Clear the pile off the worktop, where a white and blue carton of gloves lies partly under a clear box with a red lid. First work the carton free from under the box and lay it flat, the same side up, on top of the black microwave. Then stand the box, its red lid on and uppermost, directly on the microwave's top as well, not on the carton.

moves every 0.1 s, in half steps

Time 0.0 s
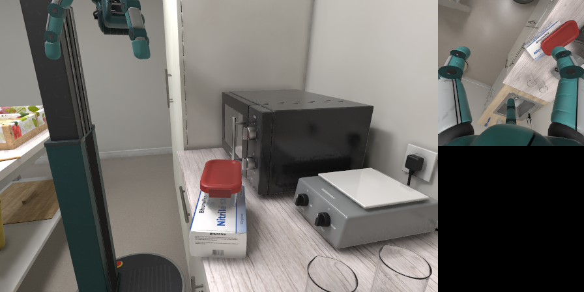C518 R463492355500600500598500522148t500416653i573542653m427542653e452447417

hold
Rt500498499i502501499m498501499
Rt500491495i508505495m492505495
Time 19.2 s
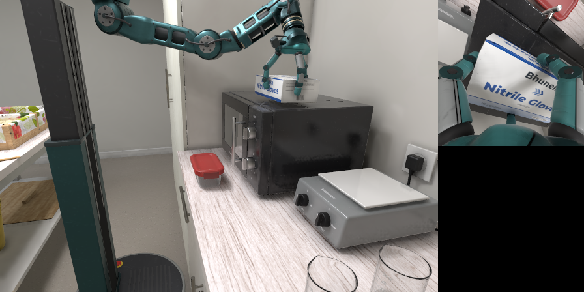C518 R556516450494600503479496598129t500435655i551530654m418547644e497484477

R503522504t501512501i475482497m515495507
R498510500t501512501i475482497m515495507
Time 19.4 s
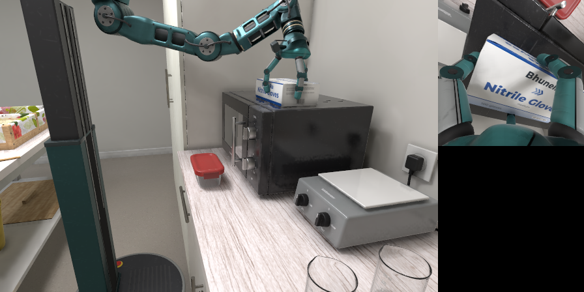C518 R557518450494600503479496598129t500435655i551529654m418547644e497485477

Rt501512501i476483497m516495507
Rt501512500i476483497m516495507
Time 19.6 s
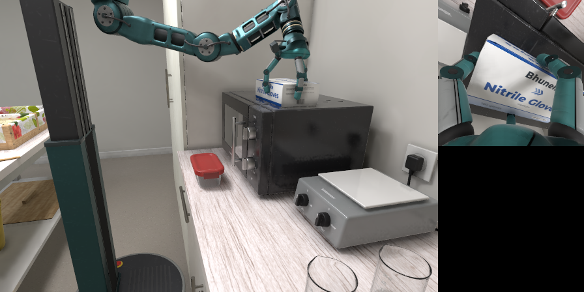C518 R557518450495600503479496598129t500435655i551529654m418548644e496486477

Rt501512500i476483497m516495507
R500502500500500502500t501506501i488491500m508497504
R500500500t500500501i499500500m500500501
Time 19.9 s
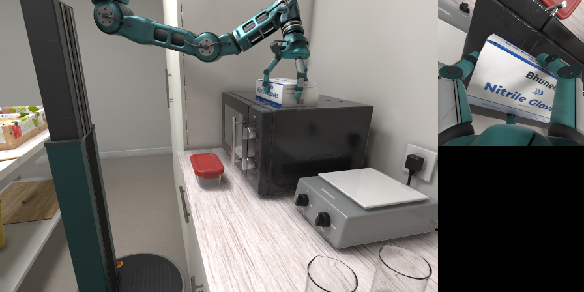C518 R557518450495600503479496598130t500435655i551530654m417548644e496486477

R498498500t500499500i501500500m499500500
Rt500498500i501501500m499501500
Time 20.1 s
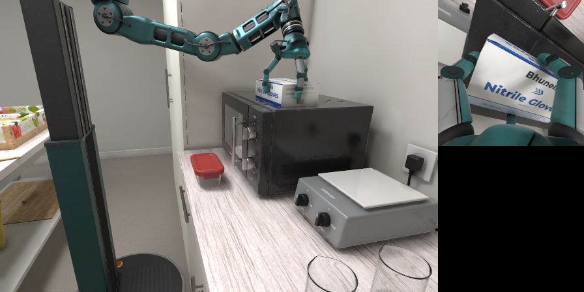C518 R557518450494600503479496598133t500434656i553530654m415549643e497486477

R500498500t500498500i501501500m499500499
R498496500t500497500i501501500m499501499
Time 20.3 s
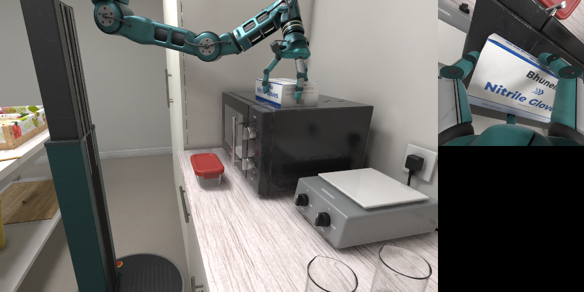C518 R557518450494600503479496598136t500432655i554531654m414549642e497485477

R498484500t500485498i512507500m493504497
R498466500t500478494i526515496m491505495
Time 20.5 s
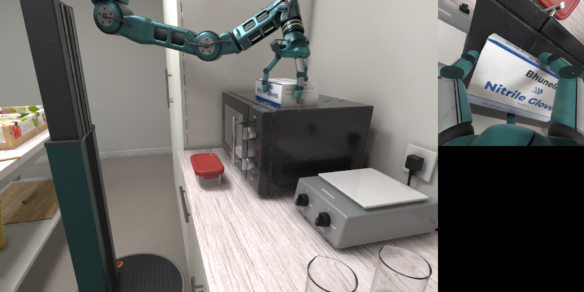C518 R556517450494600503479496598142t500429655i556532654m413551641e497485477

R488446500498498498500t500478492i526515492
R467432498492496499500i516509493
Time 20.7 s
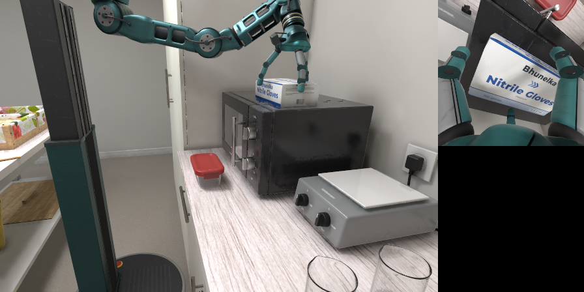C518 R556511450495600503478496598148t500412651i575544652m407554638e497483477

R450438493483492497500
R445454490475488495500
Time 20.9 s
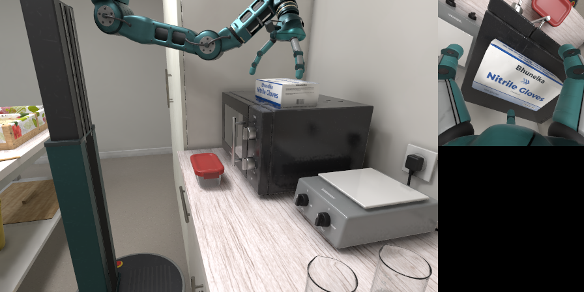C518 R551504449496600497476502597148t500407648i580546648m406555637e497486478

R437472487470486491500
R426482487470488489500
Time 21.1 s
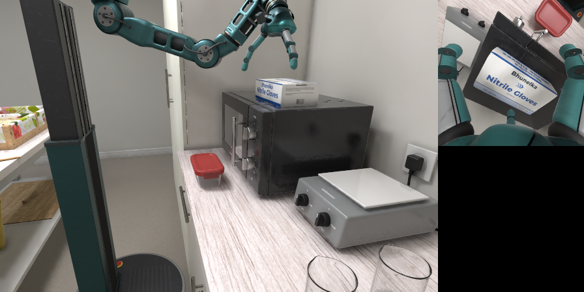C518 R545501448500599486471513595148t500406647i581547647m405555637e494493480

R412492486472490489500
R400502488474490491500m501499501
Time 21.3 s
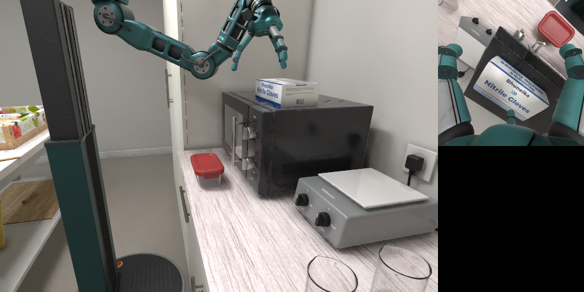C518 R536500446505597476469524592148t500406647i581547647m405555637e491502482

R397518491480492491500m503498502
R399536492487496494500m504498503
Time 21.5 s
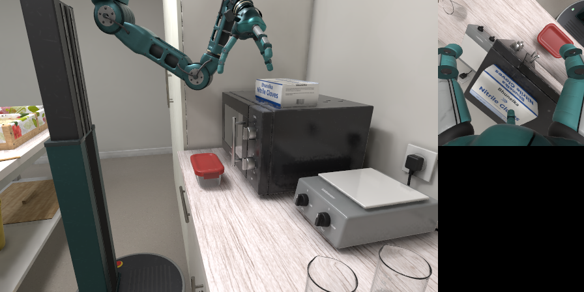C518 R526501445510595469467533588148t500406647i581547647m406554638e485511483

R408554495492498499500m505497503
R418568499496500503500m504497503
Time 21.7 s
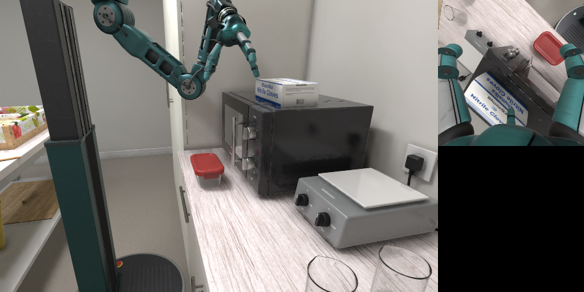C518 R516506445512593466466536587148t500406647i581547647m409553640e478520483

R429578501502502502500m504497503
R436584504507504503500m504498503
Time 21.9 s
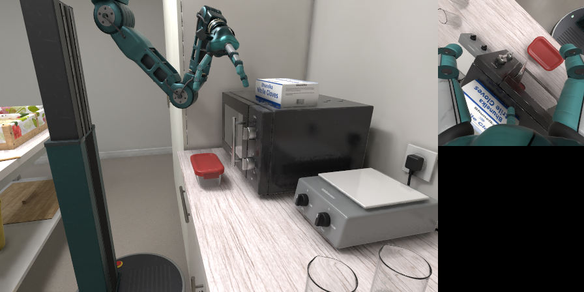C518 R508514445512593466467536587148t500406647i581547647m411551641e471527484

R442588505511506504500m504497503
R452594505515508505500m505497503
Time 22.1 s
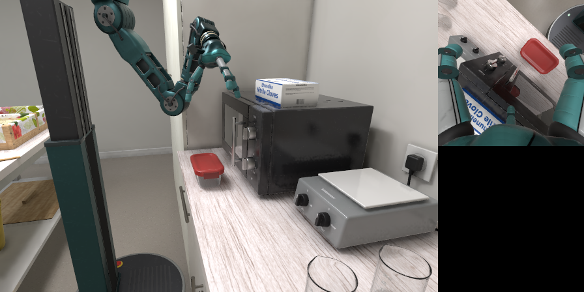C518 R502523445510595469468532589148t500407647i581547647m414550643e462533484

R464598505521510504500m505497504
R474602505526510507500
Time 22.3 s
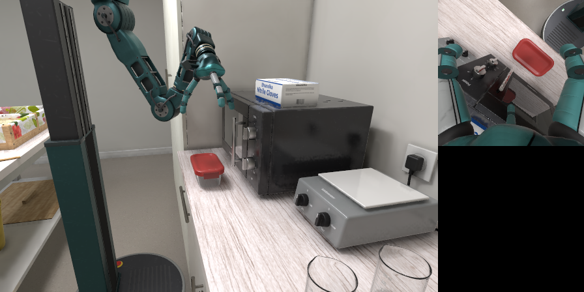C518 R498533446508597476471525592148t500407647i581547647m417548645e454538484

R483598505528510507500
R491590504526510507500
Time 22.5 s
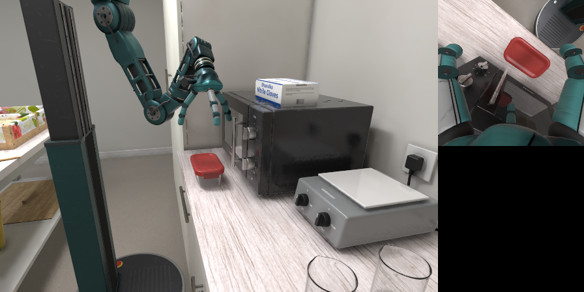C518 R496544447504599486473515595148t500407647i581547647m418547647e448541484

R494576501523508506500
R496560501519506505500
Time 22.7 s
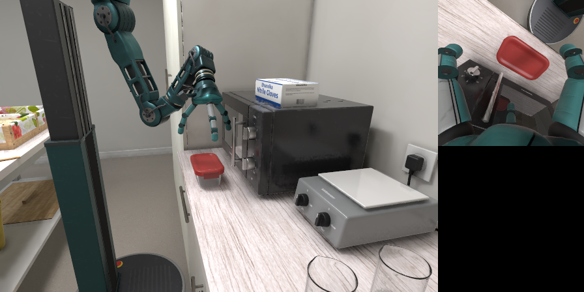C518 R495552447502600494476506597148t500407647i581547647m419547647e445542483

R498540500513506504500
R500518502
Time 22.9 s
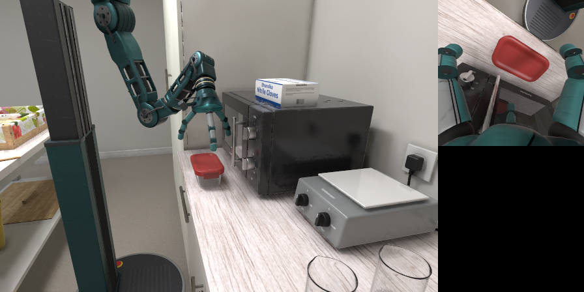C518 R495557448500600500478500598148t500407647i581547647m419547647e444542483

hold
hold
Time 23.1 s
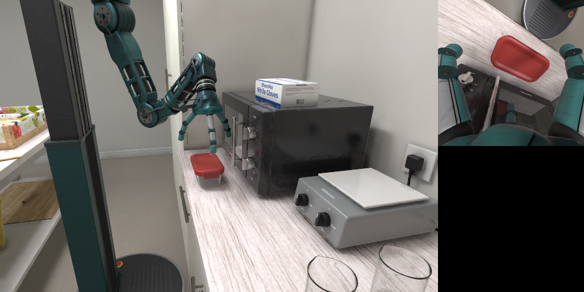C518 R495558448500600500479500598148t500407647i581547647m419547647e444542483

hold
R500522500t500505503i495497504m506497504
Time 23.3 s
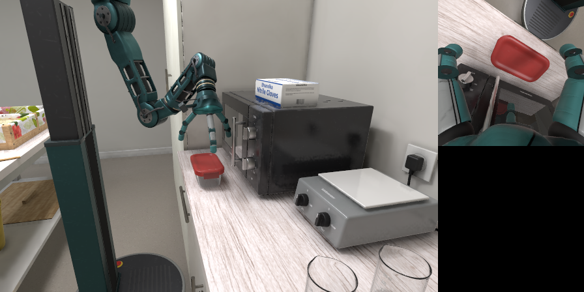C518 R495558448500600500479500598148t500407647i581547647m419547647e444542483

R500546502500498500500t500511505i490494505m510494505
R500564502t500511505i489494505m511494505
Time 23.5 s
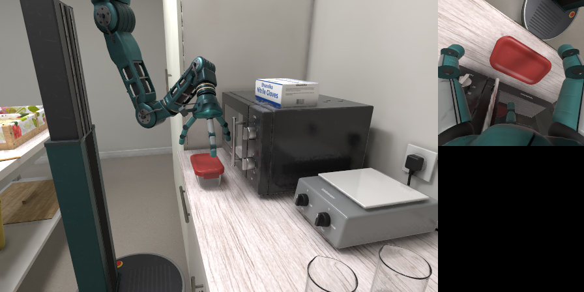C518 R495562448500600500478500598148t500411650i577545650m423545650e441543484

R502570502t500509503i489494503m510494503
R502568502t500505501m507496501
